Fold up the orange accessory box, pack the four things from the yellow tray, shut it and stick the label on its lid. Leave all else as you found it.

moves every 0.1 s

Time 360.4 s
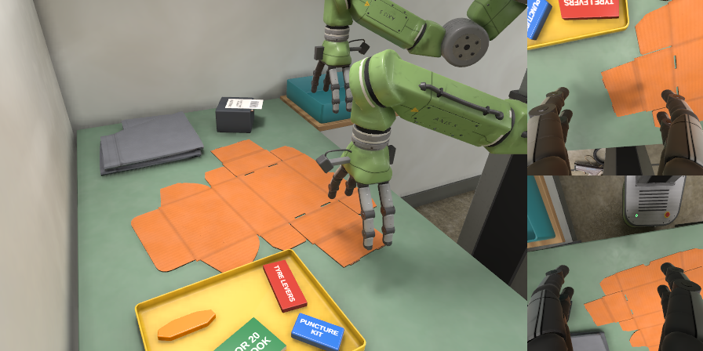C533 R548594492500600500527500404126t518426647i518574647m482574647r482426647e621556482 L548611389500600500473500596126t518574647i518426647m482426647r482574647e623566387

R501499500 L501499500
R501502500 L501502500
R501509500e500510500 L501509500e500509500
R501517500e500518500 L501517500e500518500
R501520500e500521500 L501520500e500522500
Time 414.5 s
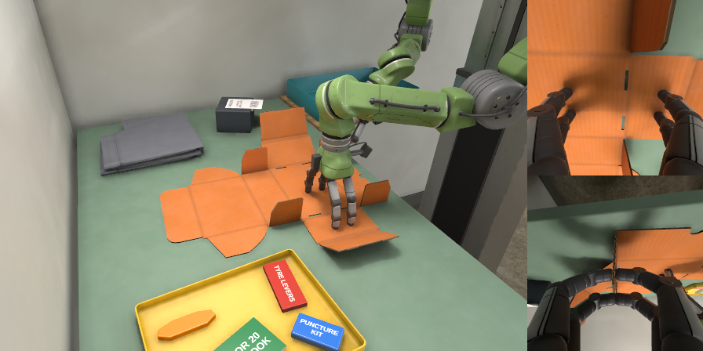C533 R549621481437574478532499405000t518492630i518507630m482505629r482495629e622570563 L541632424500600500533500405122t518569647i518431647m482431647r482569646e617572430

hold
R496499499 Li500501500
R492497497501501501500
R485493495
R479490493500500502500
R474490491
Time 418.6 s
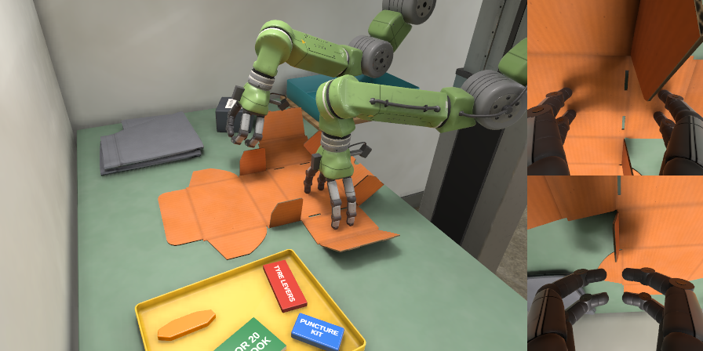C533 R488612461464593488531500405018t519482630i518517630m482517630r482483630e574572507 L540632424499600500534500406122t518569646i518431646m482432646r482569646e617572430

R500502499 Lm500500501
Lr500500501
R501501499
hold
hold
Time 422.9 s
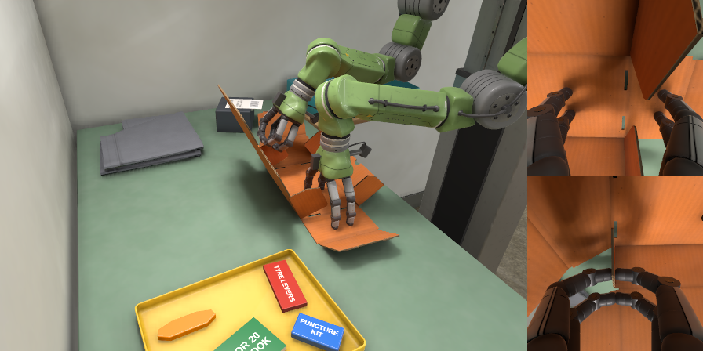C533 R506617465447583481534500406000t519492630i518506631m482506630r482494630e601580523 L540632424500600500533500406122t518569647i518431647m482430647r482569646e617572430

R520513505498500505500
R513512503
R505509501 L505514499
L503504499500499499500
L501491499t500496501i500508502m500504501r500497501
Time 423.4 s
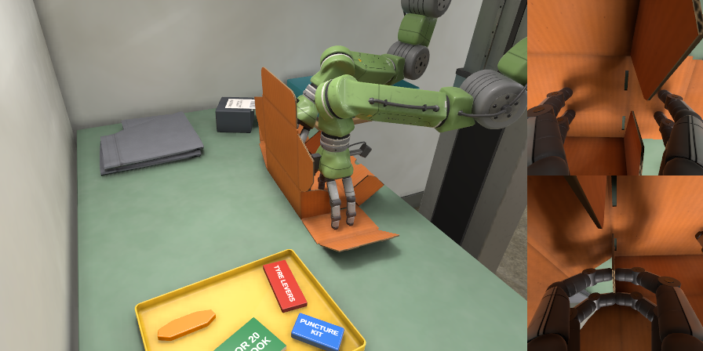C533 R512619467442578479534500406000t519492630i518506631m482506630r482494630e607580528 L541632424500600500534500406121t518569647i518431646m482431646r482569647e617572430

L500471498t501492500i500510500m500509500r500492500
L501454498t501490499i500509499m500512500r500489499
L507449497t500492499i500508499m500511500r500490499
L514452497499499500500t500494500i500510500m500512500r500489500
L527465502499499501500t500495500i500511500m500512500r500488500
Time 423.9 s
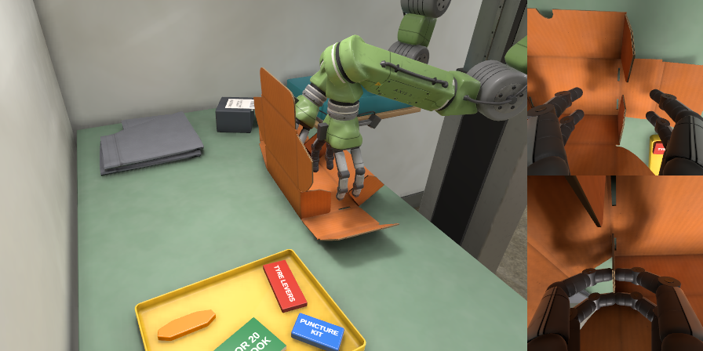C533 R512619467442579479534500406000t519492630i518506630m482506630r482494630e607580528 L543612423500600499534500406093t518556647i518447647m482446647r482555647e618566430

L540479507499500503500t500494500i500511497m500512498r500488499
L549490510499500504500t500493500i500511492m500512492r500488494
L548494511498500504500t500492500i500512486m500513487r500488488
L531497507t500491497i500511487m500512487r500488486
Lt500491493i500511492m500510492r500489490
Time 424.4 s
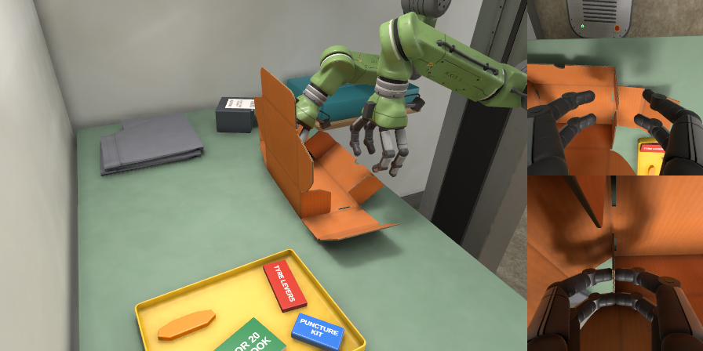C533 R512619467442579479534500406000t519492630i518506631m482506630r482494630e607580528 L564605427493600497535500406061t518545646i518467634m482467634r482534635e641566432

L501501500t500491490i500510497m500510496r500490495
Lt500489487i500510499m500509498r500490498
Lt500489490i500506499m500506499r500489499
Lt500492495i500505500m500505500r500495500
Lt500494499i500505500m500505500r500496500
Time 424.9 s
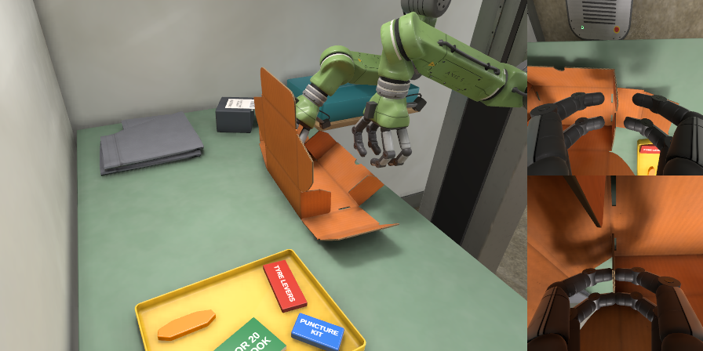C533 R512619467442579479534500406000t519492630i518506631m482506630r482494630e607580528 L564605427494600497535499406033t518528631i518479631m482479630r482519630e641566432

Lt500495500r500498500
Lt500494500i500502500
Lt500494500
Lt500495500
L499501499499500504500t500498499i500505498m500505499r500495499
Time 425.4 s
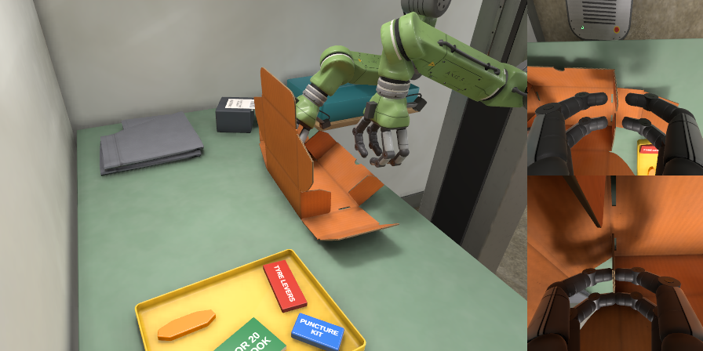C533 R512619467442579479534500406000t519492630i518506631m482506630r482494630e607580528 L564605427494600497535499406021t518520631i518483631m482483630r482518630e641566432

L497502498496500510500t500494497i500511495m500511495r500488495
L495503498495500514500t500498499i500502499m500502499r500498499
L494503497495500516500t500500501i500496502m500496502r500504502
L494503497494500516500m500493503r500507503
L495503497494500516500
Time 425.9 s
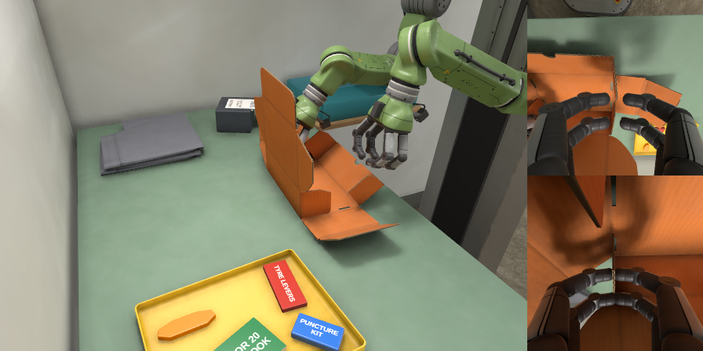C533 R512619467442579479534500406000t519492630i518506631m482506630r482494630e607580528 L561606425471595488535499406016t518517630i518485630m482485630r482515630e652571431

L495504497494500516500
L495504497495500516500i500499500
L495505497495501516500
L496507497494501516500
L497514498495500514500
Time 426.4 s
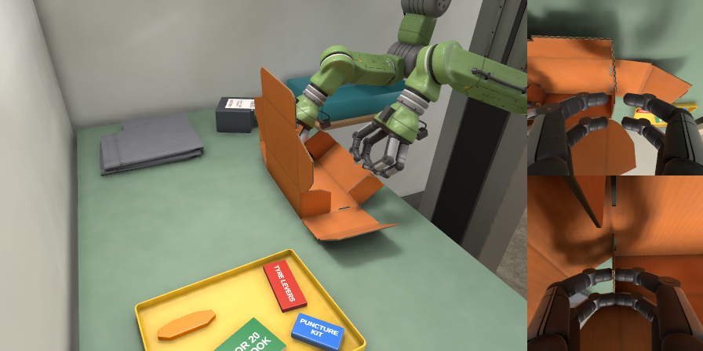C533 R512619467442579479534500406000t519492630i518506631m482506630r482494630e607580528 L558609424446582480534499406018t518517631i518483631m482483630r482517630e667571428

L498521499496500511500
L499520499498500507500
L499510500
hold
Ri501482486 Lt500499500i500501500
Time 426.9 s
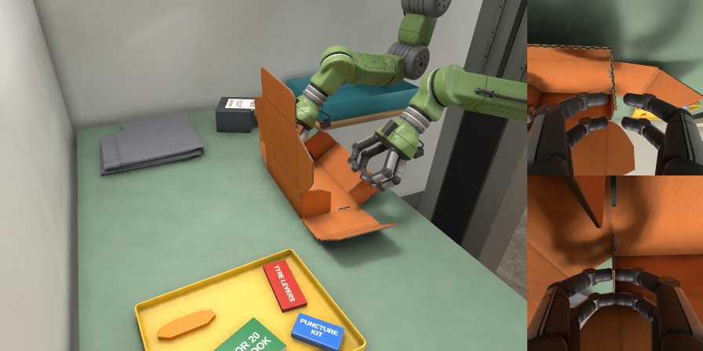C533 R512619467442579479534500406000t519492630i518506631m482506630r482494630e607580528 L557615423438575477535500406018t518517631i518483631m482483630r482517630e672570425

Lt500495500i500505500m500505500r500495500
Lt500495500
Lt500496500i500505500m500505500r500495500
Lt500497500i500505500m500505500r500495500
Lt500497500i500505500m500505500r500495500
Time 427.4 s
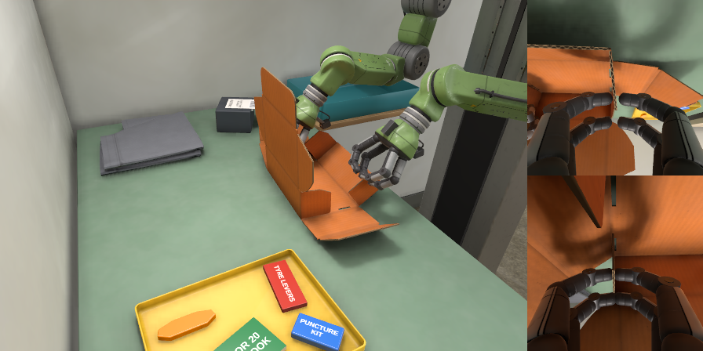C533 R512619467442578479534500406000t519492630i518506630m482506630r482494630e607580528 L557615423438575477535500406006t518511631i518490631m482489631r482510631e672570425

Lt500497500i500505500m500505500r500495500
Lt500496500i500505500m500505500r500495500
Lt500496500i500502500m500504500r500496500
Lt500498498i500505497m500504497r500496497
Lt500494495i500512492m500510493r500490493
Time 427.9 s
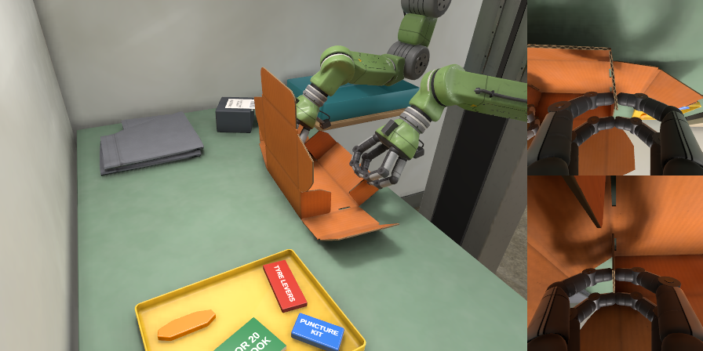C533 R512619467442578479534500406000t519492630i518506630m482506630r482494630e607580528 L557615423438575477535500406000t518508631i518492631m482493631r482506631e672570425

Lt500490492i500518487m500516488r500484488
hold
Lt500489493i500519487m500517489r500483489
hold
hold
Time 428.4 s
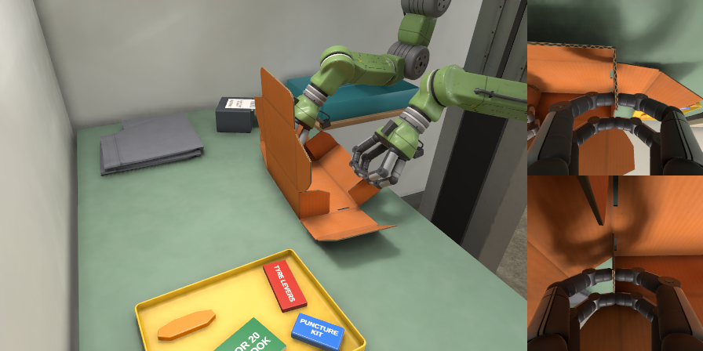C533 R512619467442579479534500406000t519492630i518506630m482506630r482494630e607580528 L557615423438575477535500406000t518508630i518493631m482494630r482506630e672571426

L500500499499500500500m500517488r500483488
L497502498
L492504497499501501500
L486505495499502502500
L481507493499502502500
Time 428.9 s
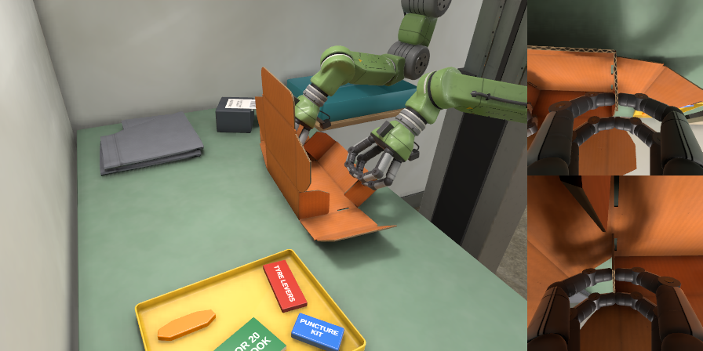C533 R512619467442578479534500406000t519492630i518506630m482506629r482495629e607580528 L553615422435573477533500406000t518508630i518494630m482494630r482506630e670571427

L478511491499502502500
L479514491499501502500
L481516492499501502500
L483517493499502501500
L489514495501502496500
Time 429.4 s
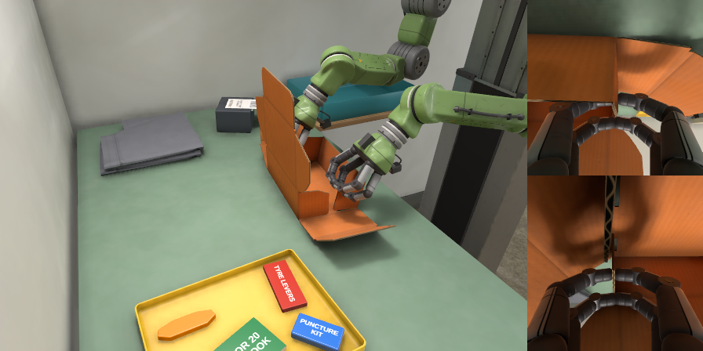C533 R512619467442579479534500406000t519492630i518506630m482506629r482495629e607580528 L543620419433571478531500405000t519508631i518494630m482494630r482506630e662575431

L496510497503502489500
L499507499504502486500
L500507500504502485500
L500507500504501485500
L500507500504501485500
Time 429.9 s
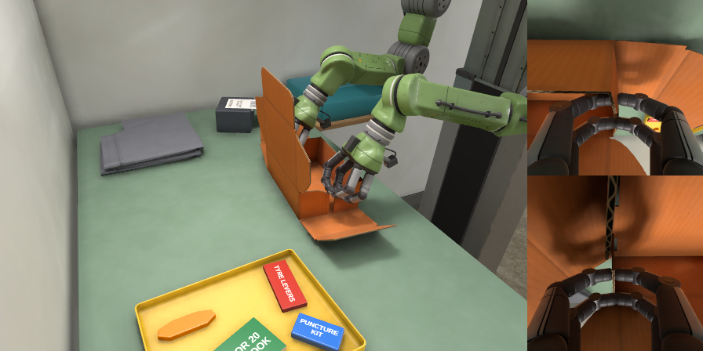C533 R512619467442579479534500406000t519492630i518506630m482506629r482495629e607580528 L542622418451586485529500404000t518508631i518494630m482494630r482505630e650577432

hold
Ri501483487 L502505500501501496500
hold
hold
Ri501483488m500484490r500515490 L501506499501501494500i500517488m500516490r500485490
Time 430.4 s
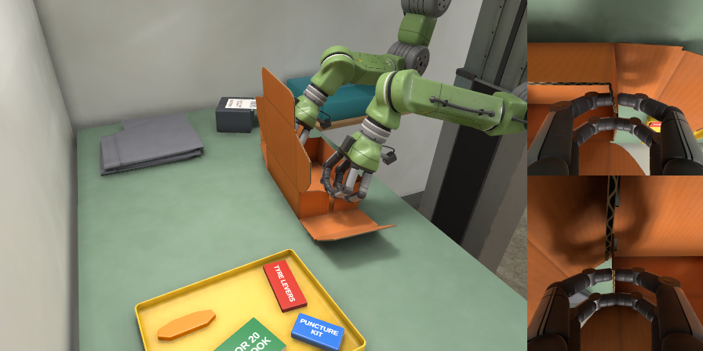C533 R512620467442579479534500406000t519492630i518506630m482506629r482495629e607580528 L542622418456589487528500404000t518508630i518494630m482495629r482505629e645577432

Rt500507496i501487492m500488493r500511494 L500506499503501490500t500490493i500516489m500515491r500486491
R499502500t500502498i500495497m500495498r500504498 L499506499i500515490m500514491r500487492
R499500499t500499500i500501500m500500501r500500501 L499507499501500496500t500491494i500515491m500513492r500487493
R501501500502501492500t500499500m500501500r500499500 Li500514491m500512493r500488493
R505503502505501486500t500499500i500502500m500501500r500498500 Lt500492495r500488494
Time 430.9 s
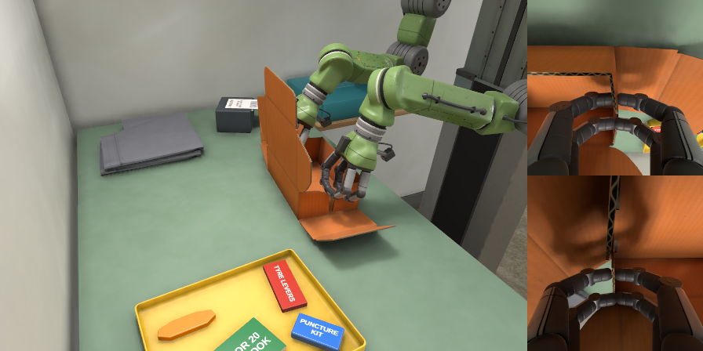C533 R513619467447583481533499406001t519490631i518507631m482508631r482495629e606580527 L542622418463592489528500404000t518508630i518493631m482495629r482505629e640577432

R508505503506501482500t500498499i500502499m500501499r500497500
R511507504506501482500t500494499i500507499m500506499r500492501 L500506500i500513492
R511508504506501482500t500489500i500512500m500511500r500483503 Lr500489494
R511510505507500481500t500491501i500512501m500511501r500479505 Lm500511494
R511511505507501481500m500508501r500479507
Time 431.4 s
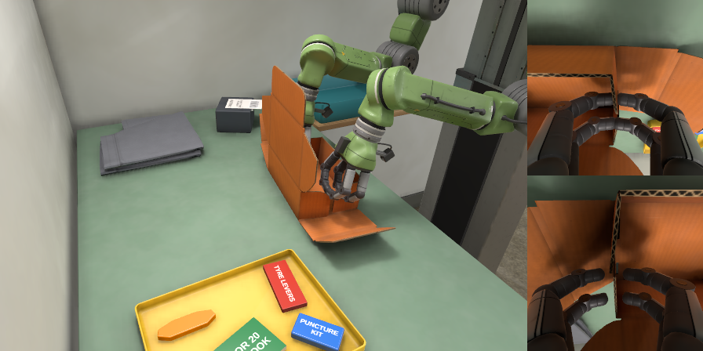C533 R519623470476597491532500405024t519479631i518519631m482518631r482479630e596578520 L542623418464593489528500404000t518508630i518494631m482495629r482505629e640577432

R508505504506501482500r500494502
R509505504506501482500i500501500r500502500
R509505503506501483500t500504500i500496500m500497500
R506505502504500489500r500506500
R502506500r500505500
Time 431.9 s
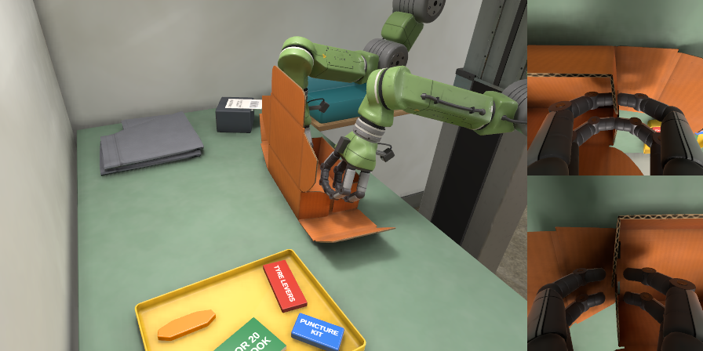C533 R523626472501600500531500405020t519482631i518518631m482518631r482479631e586575514 L542623418464593489528500404000t518508630i518494631m482495629r482505629e640577432

Rt500499499i500499499r500501499
Rt500501499i500495498m500495498r500504498
Rt499500500i500500499m500499500r500502500
Rt500504500i500496500m500495500r500504500
Rt500504501i500496501m500496501r500504501
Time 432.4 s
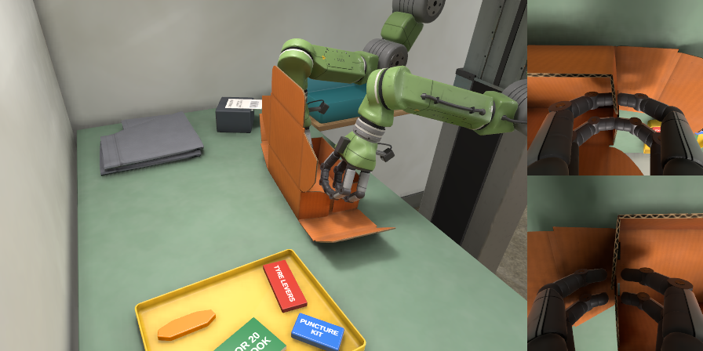C533 R523627472501600500531500405014t519484630i518514630m482514630r482483630e586575514 L542623418464593489528500404000t518508630i518494631m482495629r482505629e640577432

Rt500504500m500495500r500505500
Rt500504500i500495500m500495500r500505500
Rt500504500i500495500m500495500r500505500
Rt500504500i500495500m500495500r500505500
Rt500504500i500495500m500500499r500505500
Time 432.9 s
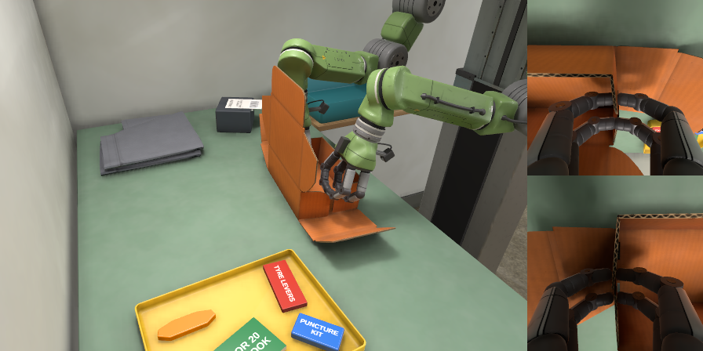C533 R523627472501600500531500405002t519489631i518508631m482509631r482490631e586575514 L542623418464592489528500404000t518508630i518494631m482495629r482505629e640577432

Rt500504500m500501499r500505500
Rt500500499i500499499m500498499r500501499
Rt500502498i500494496m500492497r500504497
Rt500505495i500490493m500487493r500508494
Rt500508495i500488492m500486492r500511493
Rm500488493r500510494
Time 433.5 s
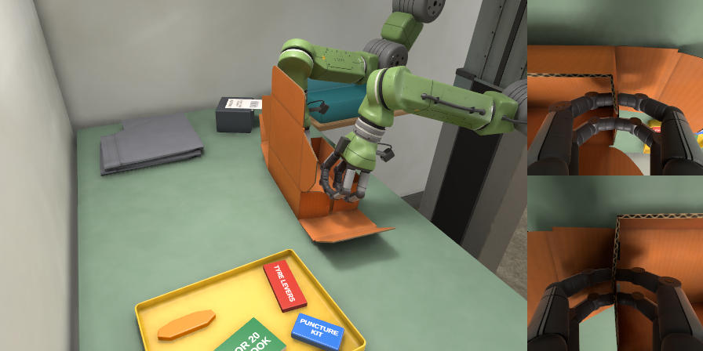C533 R523627472501600500531500405000t519491630i518506630m482507630r482493630e586575514 L542623418464592489528500404000t518508630i518493631m482495629r482505629e640577432

R500500501
hold
hold
L500500500500500500500
hold
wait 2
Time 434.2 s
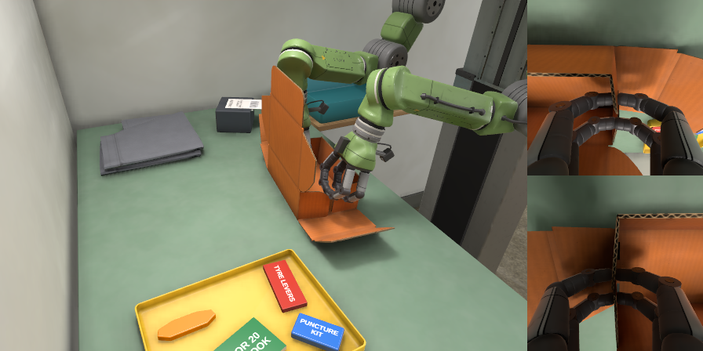C533 R523627472501600500531500405000t519491630i518506630m482507630r482493630e586575514 L541622418464592489528500404000t518508630i518494631m482495630r482505629e640577432

hold
L501499501500500500500
hold
Lm500510494r500490494
Lm500510493
Lt500494496i500511493m500507495r500493495
R500501501499500502500 Lt500498499i500504498m500501499r500499499
R500501501499500504500 L501501500t500501500i500499500m500497500r500503500
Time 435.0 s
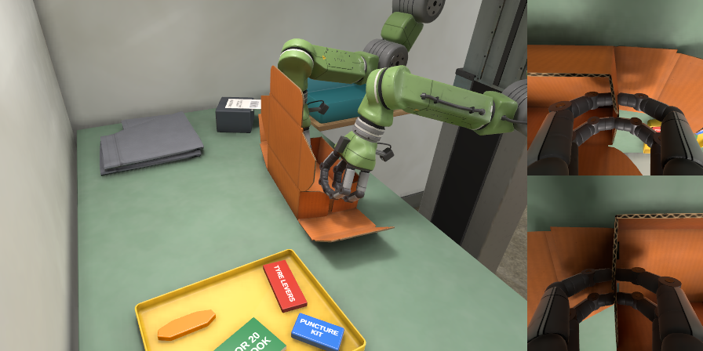C533 R523627472499600499531500405000t519491630i518506630m482507630r482493630e587575514 L541622418463592489529500404000t518509631i518493631m482494630r482506629e640577432

R501501501499500504500 L501509502500501499500t500501500m500496500r500504500
L501519504t500502500i500498500m500496500r500504500
L500519507t500502500i500498500m500497500r500505502
L498513510t500505500i500494500m500495500r500511507
L497509512t500509500i500490500m500491500r500519511
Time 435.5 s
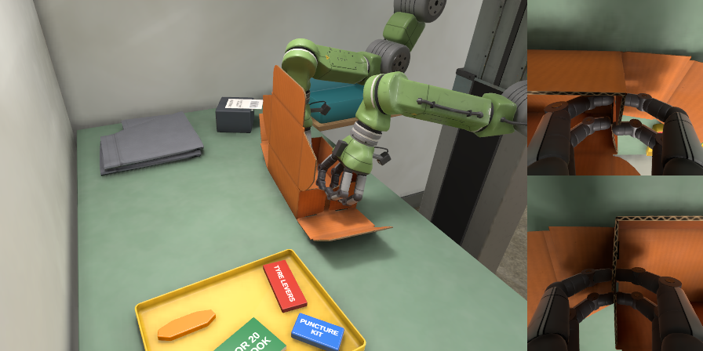C533 R523627472497600499531500405000t519491630i518506630m482507631r482493630e588576515 L541626421463592489528500404009t518514631i518489631m482487630r482505621e640578432

L497506514t500502500i500496500m500496501r500515512
L496488510t500505500i500494500m500494501r500514507
L499468505t500509500i500491500m500492501r500509501
L503456498t500517500i500485500m500487500r500511499
L507455493501500498500t500516505i500484504m500485504r500513503
